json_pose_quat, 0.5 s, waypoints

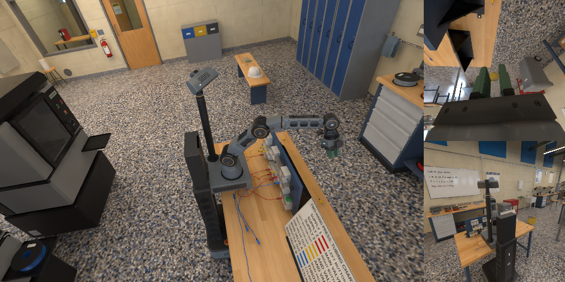R 584 -240 457, 10 -31 -95, 95 31 0, 20. Base. Camera 5 -980 1327, -3 76 -65, 98 -9 -15
{"arm": {"position": [0.584, -0.240, 0.457], "rotation": [0.134, 0.578, 0.799, -0.095], "gripper": 0.020}, "base": [0.000, 0.000, 0.000]}

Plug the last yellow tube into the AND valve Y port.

{"arm": {"position": [0.593, -0.206, 0.273], "rotation": [0.144, 0.679, 0.707, -0.137]}}
